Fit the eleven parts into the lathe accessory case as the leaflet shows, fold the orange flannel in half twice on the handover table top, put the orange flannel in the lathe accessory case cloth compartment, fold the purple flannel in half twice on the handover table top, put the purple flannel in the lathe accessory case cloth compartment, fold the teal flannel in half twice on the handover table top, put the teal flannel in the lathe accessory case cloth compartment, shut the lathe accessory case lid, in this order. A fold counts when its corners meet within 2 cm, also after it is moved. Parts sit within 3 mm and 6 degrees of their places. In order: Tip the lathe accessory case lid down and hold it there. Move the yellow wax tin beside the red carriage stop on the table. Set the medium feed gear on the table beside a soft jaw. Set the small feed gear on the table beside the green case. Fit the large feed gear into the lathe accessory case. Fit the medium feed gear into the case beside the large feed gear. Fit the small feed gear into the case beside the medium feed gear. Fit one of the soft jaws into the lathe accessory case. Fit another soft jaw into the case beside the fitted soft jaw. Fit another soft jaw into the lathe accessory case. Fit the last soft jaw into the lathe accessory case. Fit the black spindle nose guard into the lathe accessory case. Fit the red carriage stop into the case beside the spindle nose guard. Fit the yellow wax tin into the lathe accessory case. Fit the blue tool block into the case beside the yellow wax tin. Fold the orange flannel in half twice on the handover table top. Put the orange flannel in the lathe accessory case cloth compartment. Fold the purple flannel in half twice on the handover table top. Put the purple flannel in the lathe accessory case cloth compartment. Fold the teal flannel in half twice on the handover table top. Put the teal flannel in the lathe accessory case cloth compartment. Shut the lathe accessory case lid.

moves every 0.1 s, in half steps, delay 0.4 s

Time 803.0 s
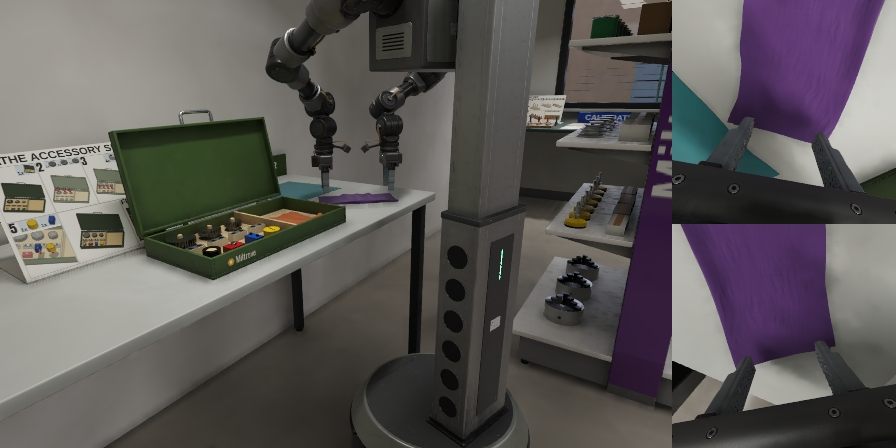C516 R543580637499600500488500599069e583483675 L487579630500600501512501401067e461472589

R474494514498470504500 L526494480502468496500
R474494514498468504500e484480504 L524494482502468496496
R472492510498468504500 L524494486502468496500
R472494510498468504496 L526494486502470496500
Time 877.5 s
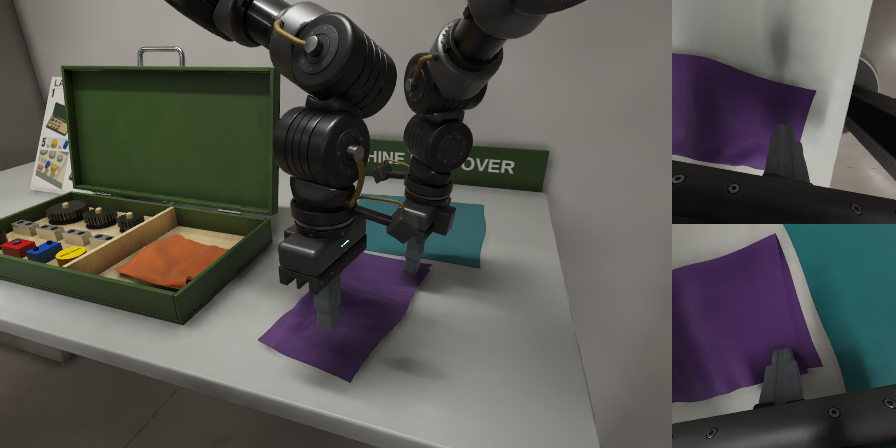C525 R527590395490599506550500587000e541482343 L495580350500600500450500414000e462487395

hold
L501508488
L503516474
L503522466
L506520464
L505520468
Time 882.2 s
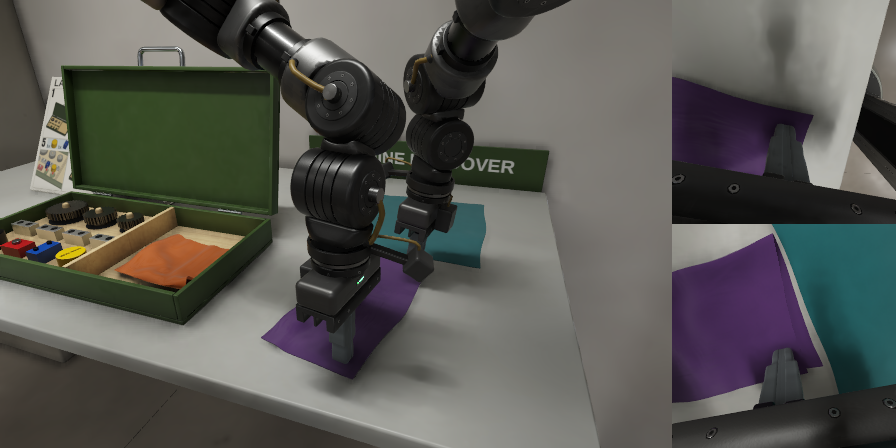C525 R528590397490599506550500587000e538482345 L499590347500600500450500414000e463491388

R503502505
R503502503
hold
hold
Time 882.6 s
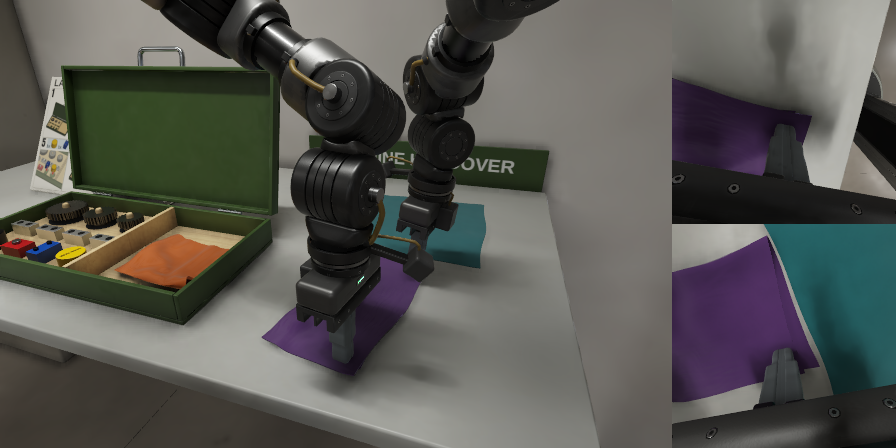C525 R529590399489599506550500587000e535483345 L499590347500600500450500414000e463491388

L499496498
L498492493
L498490485
L496492476
L495496472
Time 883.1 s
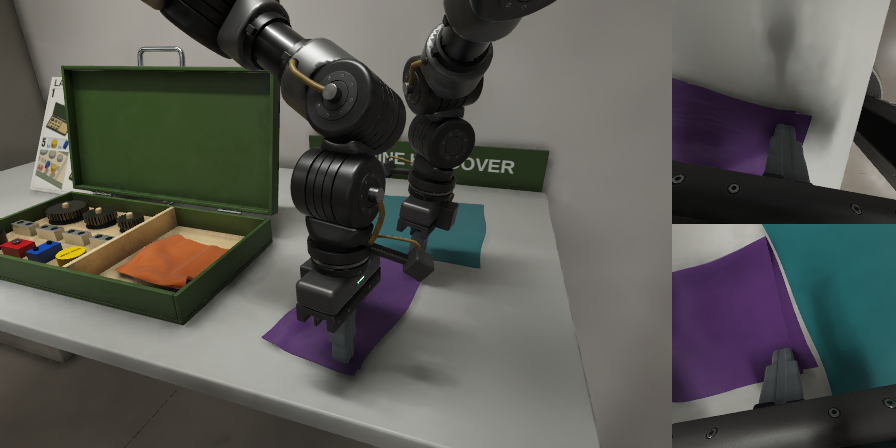C525 R529590399489599506550500587000e534483346 L499590347500600500450500414000e463491388

L495500474
L497504481
L499508489
L501510496
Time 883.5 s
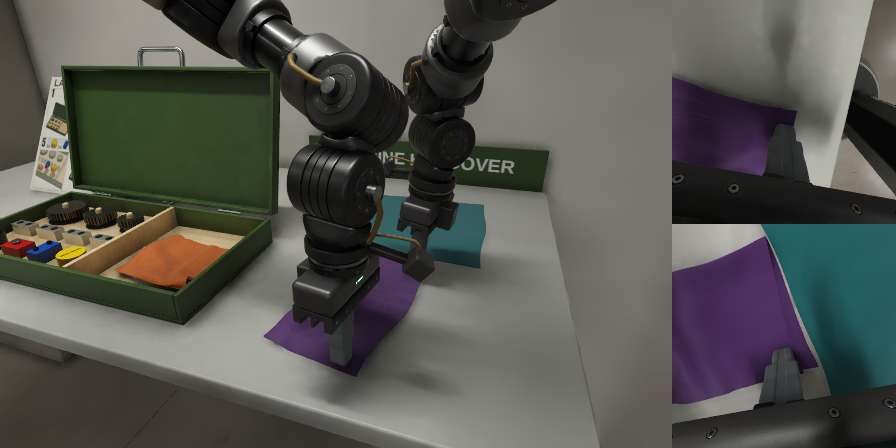C525 R529590399490599506550500587000e534483346 L498588344500600500450500414000e464491387

L501510498
L501506498
L502504501
L503502503
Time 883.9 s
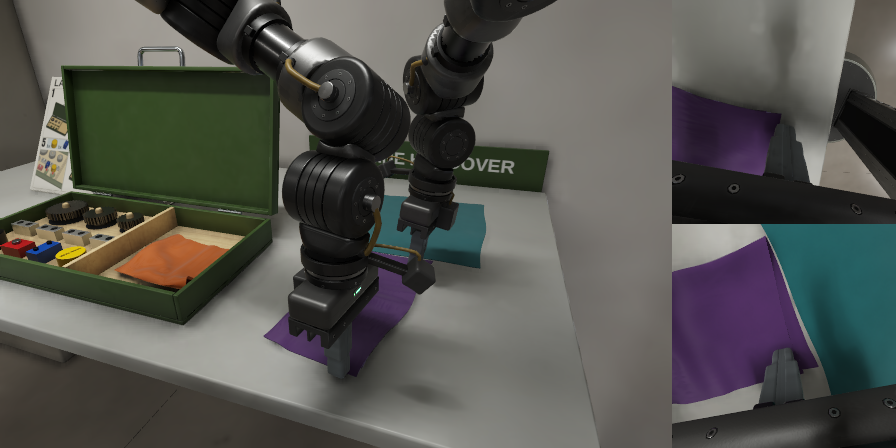C525 R529590399490599506550500587000e534483346 L497589340500600500450500414000e465493384

L503502505
L504502507
L504502509
L506502510
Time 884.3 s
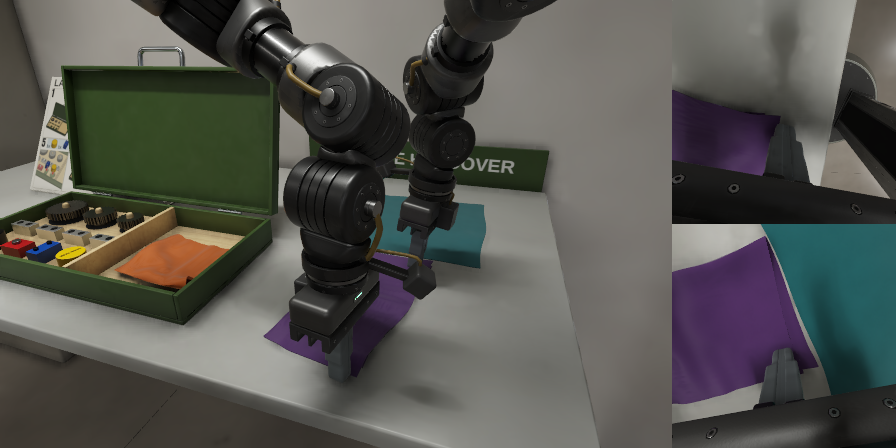C525 R529590399490599506550500587000e534483346 L498590340500600500450500414000e465493384

L506502510
L504502507
L504502507
L502500507
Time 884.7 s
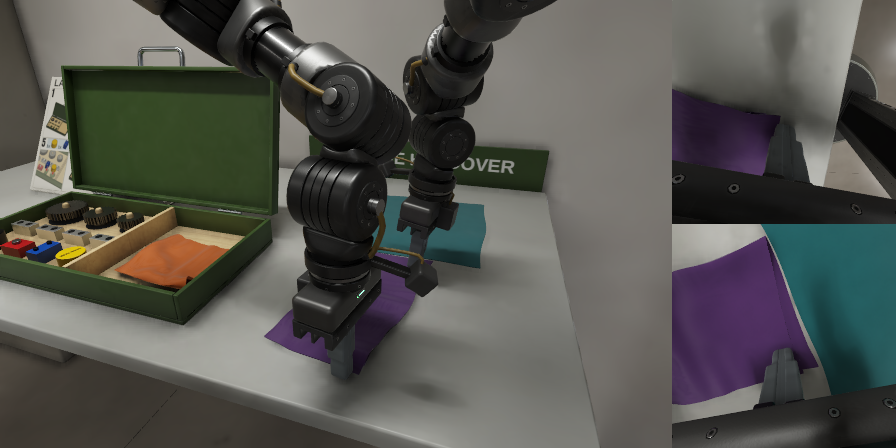C525 R529590399490599506550500587000e534483346 L498590341500600500450500414000e465493384

L502498507
L500496506
L502492509
L502494515
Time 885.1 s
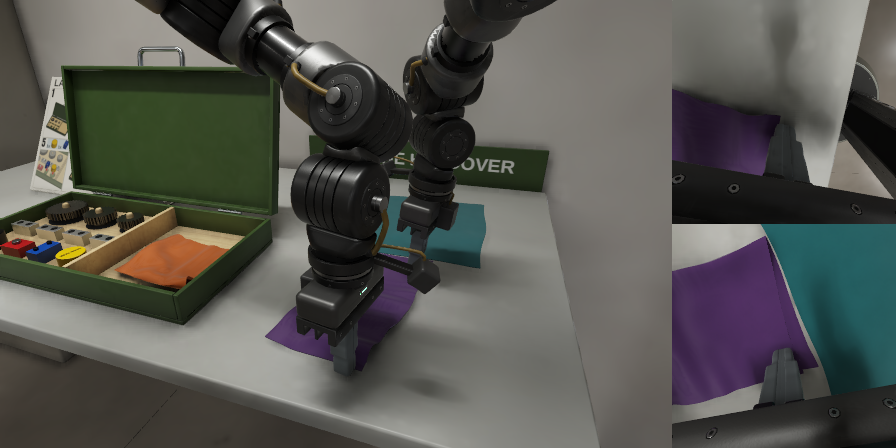C525 R529590399490599506550500587000e534483346 L499590342500600500450500414000e465493384

L502496521
L501502519
L500506515
L500508508
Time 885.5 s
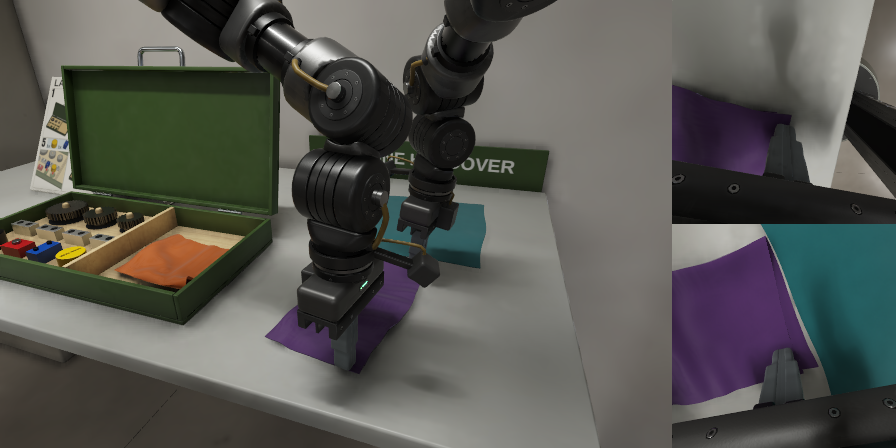C525 R529590399490599506550500587000e534483346 L499589344500600500450500414000e465492386

L499506504
L499504502
L499504504
hold
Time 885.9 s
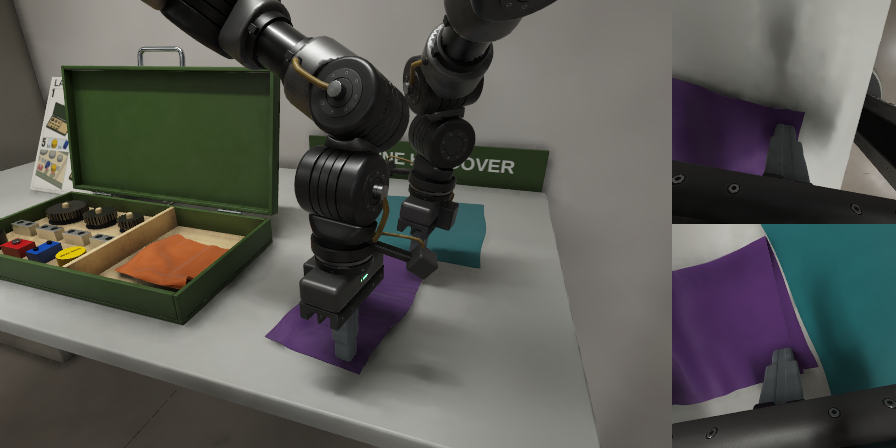C525 R529590399490599506550500587000e534483346 L500590348500600500450500414000e464491388

hold
L499504502
hold
R501502502
R503502505
R505500505
R505500505
R504502507
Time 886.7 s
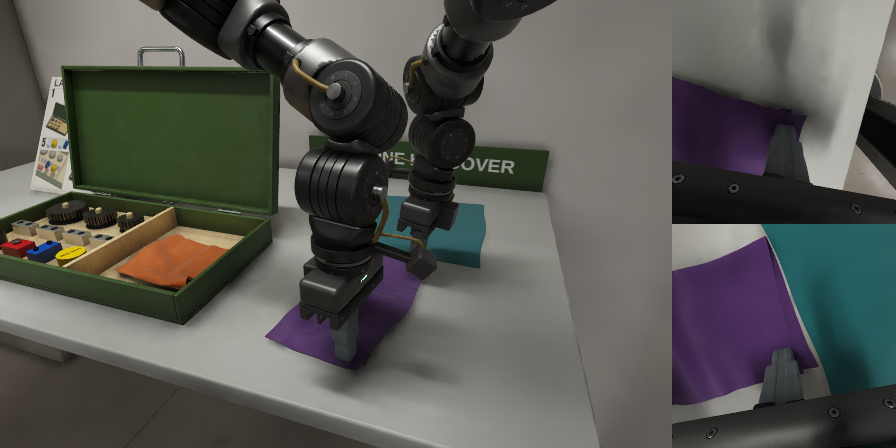C525 R529590399490599506550500587000e534483346 L500590348500600500450500414000e463491388

R502502507
R502500507
R504502507e491500502
R504502507e489502503
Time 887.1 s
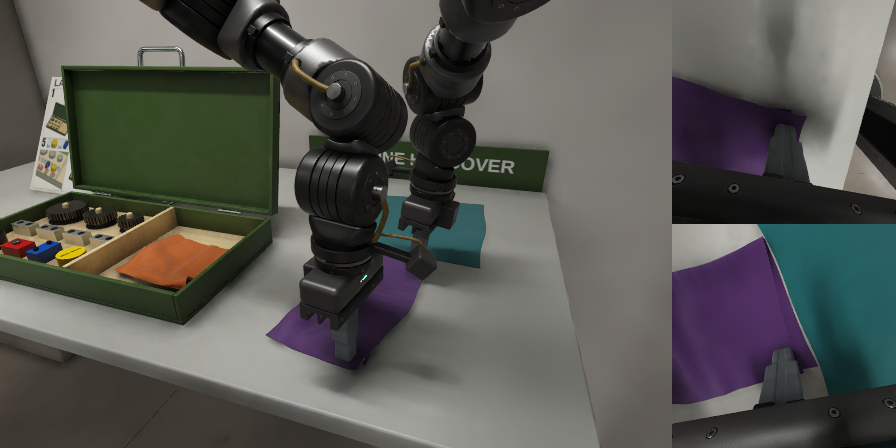C525 R530589400490599506550500587000e533483346 L500590348500600500450500414000e463491388

R505500505e491504502 Le504496499
Re492504500
hold
hold
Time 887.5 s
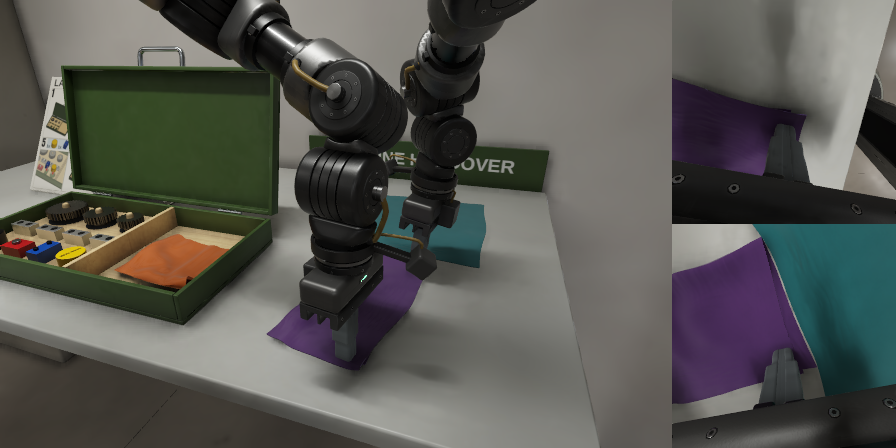C525 R530590401490599506550500587000e529484347 L500590348500600500450500414000e463491388

hold
hold
hold
R502502501
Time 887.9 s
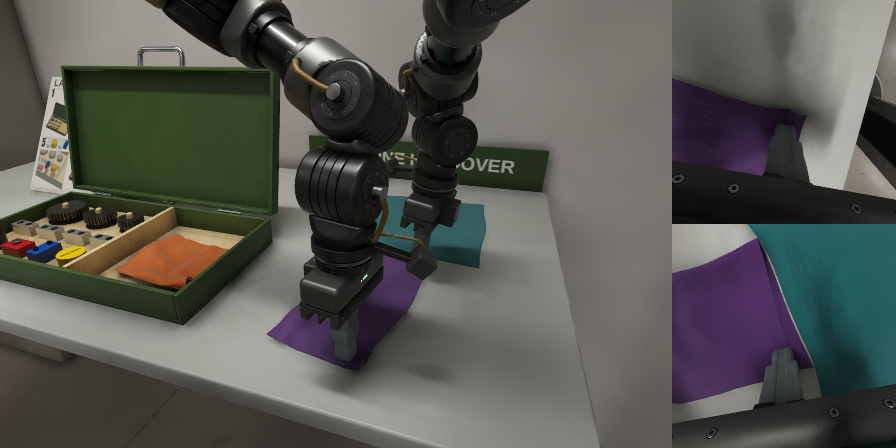C525 R531590402490599506550500587000e528484347 L500590348500600500450500414000e464491388

hold
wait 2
R499504496 L497504497
R494504490 L493504490
R494504486 L492504485
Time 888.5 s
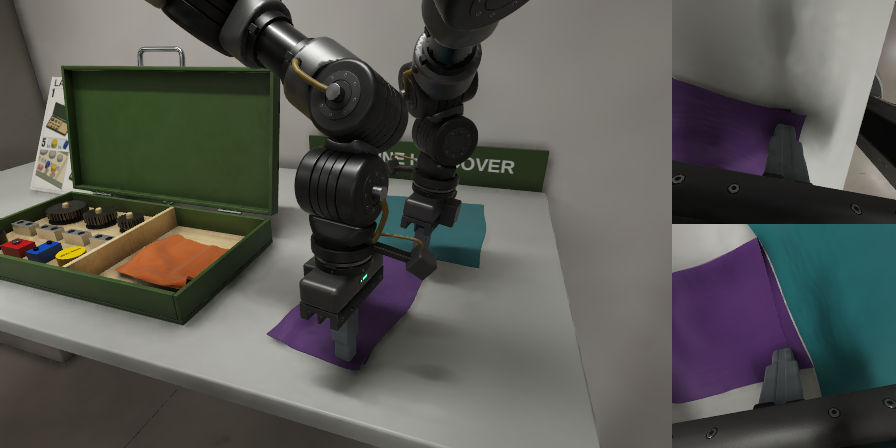C525 R531590402490599506550500587000e527484347 L500590348500600500450500414000e464491388

R492502485 L490504485
R492504483 L490502485
R490504485 L490502485
R492502485 L492500485
R491498487499500502510 L491498487500500500510
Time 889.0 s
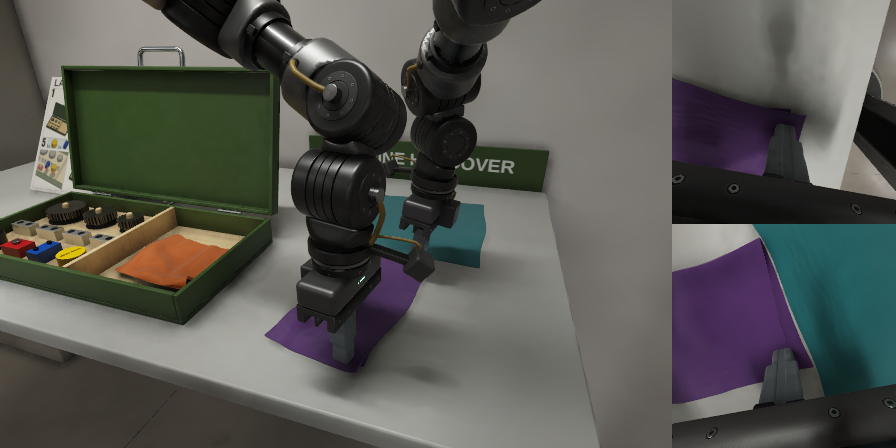C525 R530590401490599506550500587000e532483346 L499590347501600500450501414000e464491388

R497490489500500500507 L494490492
R498482491498500499508 L494480498500500500520
R500476494 L494474507
R500476492499500498515 L492474512498500499518
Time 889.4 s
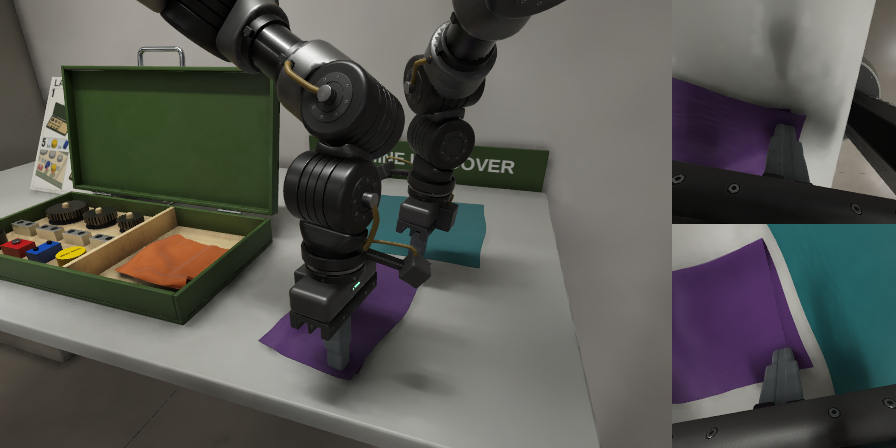C525 R528590398490599506550500587000e538482345 L497590344500600500450501414000e464492387

R502480486499500496500 L491480526
R500486479497500497509 L485486537497500497521
R499490473497500497500 L482490549497500495500
R500492471497500495508 L481492553496500493520
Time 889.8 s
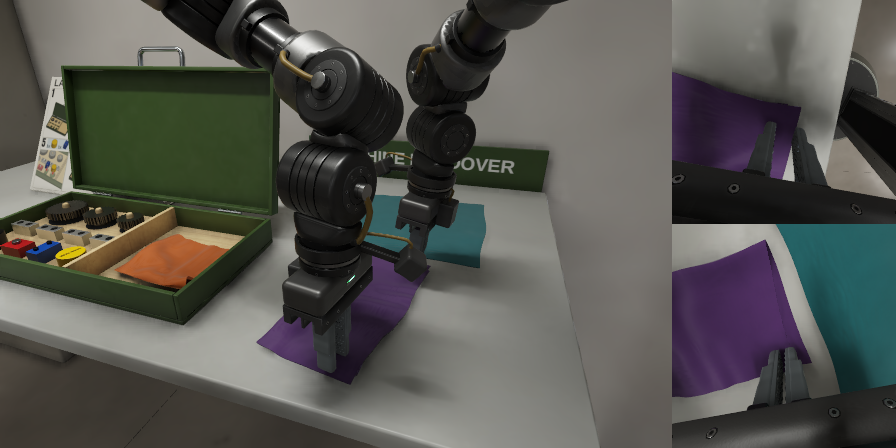C525 R528587396490599505550500587010e543479344 L496586343501600500450501414020e463491388

R500492471497500495500 L480492555496500493500
R500492471497500497509 L479492554496500493521e454482554
R498492470497500497500 L481494553497500495500
R498496470 L484498550497500495507
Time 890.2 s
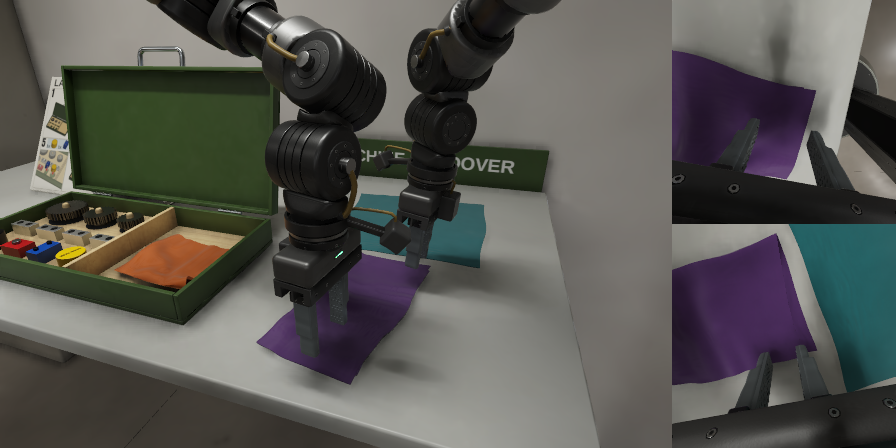C525 R528583392493600504550500587028e548477343 L493583350503600498450500414055e459489397

R495504474499500496500 L493504542497500495500
R492512475499500496503 L499510533497500495504
R490516476497500497500 L505516526
R492518477497500497500 L504518524499500498503
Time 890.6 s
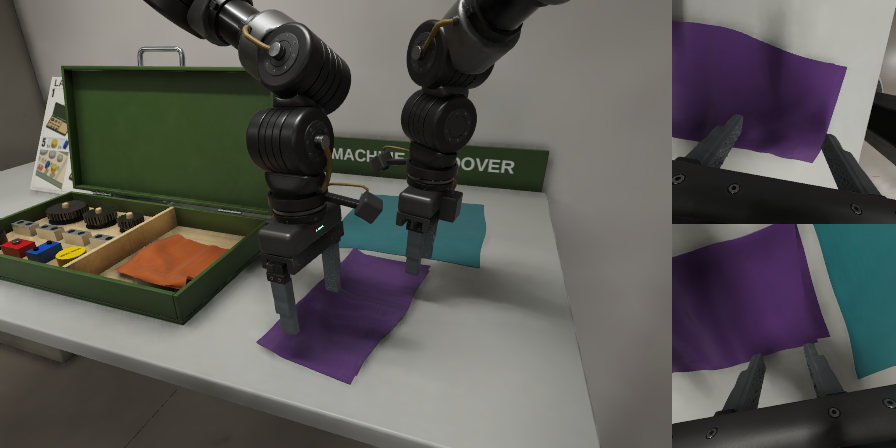C525 R528582386496600502550500587045e553475341 L489581362507600496450500414090e449485407

R489518478 L506518522499500498500
R491518481499500498500 L505518520499500498500
R494520486 L504518514499500498500
R496520493500500500503 L502518507
